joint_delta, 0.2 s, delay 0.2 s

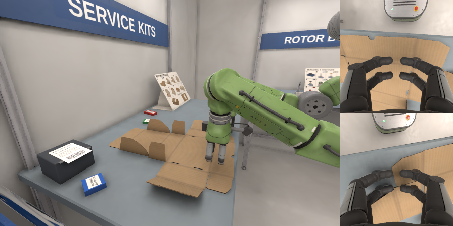R joints 7 -23 53 80 140 139 42, 437 -187 866, 4 21 -98, 14 97 21, 13, tips 19 -14 130, 18 14 131, -18 15 131, -18 -15 131. L joints -10 -15 48 85 132 149 46, 443 78 901, 1 -22 -98, -2 98 -22, 14, tips 18 15 131, 18 -15 131, -18 -14 131, -18 15 131. Torso joints 741. Base. Camera 400 555 1207, 39 -87 -31, -92 -40 -2

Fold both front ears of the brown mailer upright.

R501508483509500500499501t500500500i500500500m500500500r500500500 L640429540501514481431501t501501500i500500500m500500500r500500501 T502 B500500500
